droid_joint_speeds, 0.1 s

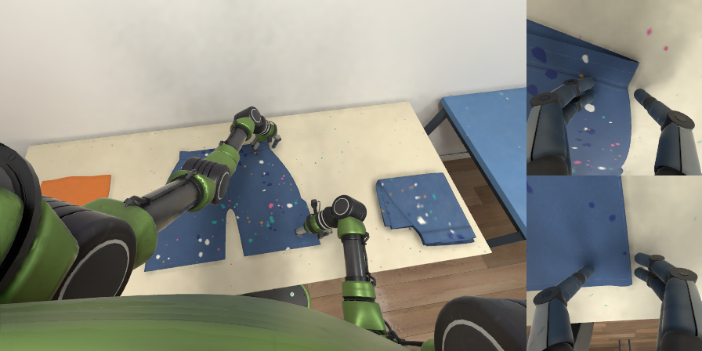R joints -8 -13 100 39 -96 78, 345 -116 825, 0 0 -100, 34 -94 0, 57, tips 0 -37 145, 12 36 147, -12 36 147. L joints -4 33 39 39 -52 110, 672 119 825, 0 0 -100, 56 -83 0, 57, tips 0 37 145, 12 -36 146, -12 -36 146. Torso joints 738. Base. Head 12 63. Camera 96 13 1724, 44 9 -89, 20 -98 0

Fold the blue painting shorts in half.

[-0.03, -0.01, -0.05, 0.00, 0.07, -0.02, 0.55, 0.000, 0.000, 0.000, 0.000, 0.000, 0.000, 0.000, 0.000, 0.000, 0.00, 0.04, -0.14, 0.05, 0.08, -0.08, 0.55, 0.000, 0.000, 0.000, 0.000, 0.000, 0.000, 0.000, 0.000, 0.000, 0.000, 0.000, 0.000, 0.00, 0.00, 0.00]
